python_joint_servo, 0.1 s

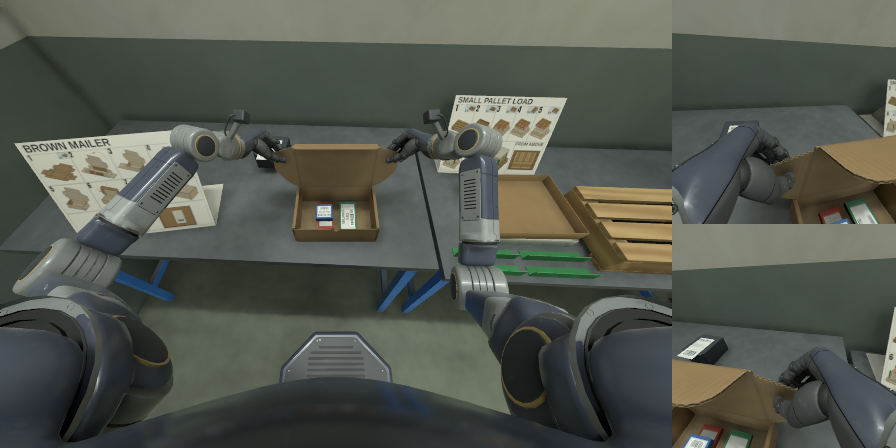R joints 26 41 -21 83 45 -76 23, 618 -156 201, 6 64 -76, 100 -9 1, 6, tips 15 38 123, 21 58 125, 4 60 125, -13 59 122, -27 61 109. L joints 52 65 -76 83 73 -47 42, 619 155 201, 7 -64 -76, -100 -9 -1, 5, tips 16 -39 123, 21 -58 124, 4 -60 125, -13 -59 122, -28 -61 109. Torso joints 580. Base. Head 0 57. Camera 104 0 647, 54 0 -84, 0 -100 0
right.servo_j([0.445, 0.708, -0.375, 1.453, 0.783, -1.320, 0.399])
right.gripper.move(0.006)
right.move_thumb(0.015, 0.038, 0.123)
right.move_index(0.021, 0.058, 0.125)
right.move_middle(0.004, 0.060, 0.125)
right.move_ring(-0.013, 0.059, 0.122)
right.move_little(-0.027, 0.061, 0.109)
left.servo_j([0.905, 1.143, -1.331, 1.457, 1.275, -0.827, 0.736])
left.gripper.move(0.005)
left.move_thumb(0.016, -0.039, 0.123)
left.move_index(0.021, -0.058, 0.124)
left.move_middle(0.004, -0.060, 0.125)
left.move_ring(-0.013, -0.059, 0.122)
left.move_little(-0.028, -0.061, 0.109)
torso.move(0.580)
base.move(0.000, 0.000, 0.000)
head.move(-0.001, 1.000)

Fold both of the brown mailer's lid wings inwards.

right.gripper.move(0.011)
right.move_thumb(0.015, 0.034, 0.124)
right.move_index(0.021, 0.059, 0.125)
left.gripper.move(0.009)
left.move_thumb(0.016, -0.035, 0.124)
left.move_index(0.021, -0.060, 0.125)
left.move_middle(0.004, -0.058, 0.125)
left.move_ring(-0.013, -0.058, 0.122)
left.move_little(-0.027, -0.060, 0.109)
